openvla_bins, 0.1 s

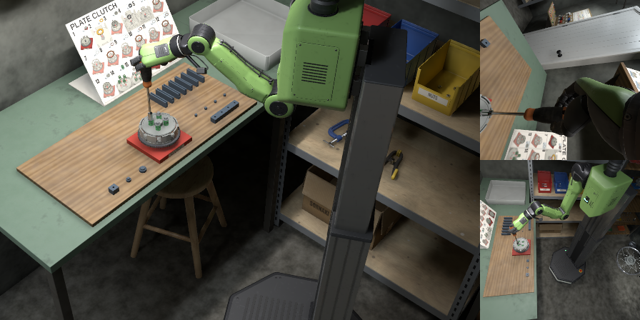R -278 -280 1952, -43 8 90, -88 20 -44, 26, tips 16 25 124, 24 66 125, 7 65 125, -10 43 56. Base. Camera 2317, 4 -73 -69

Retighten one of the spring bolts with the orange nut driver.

128 128 128 128 128 128 28 128 128 128 128 128 128 128 128 128 128 128 128 128 128 128
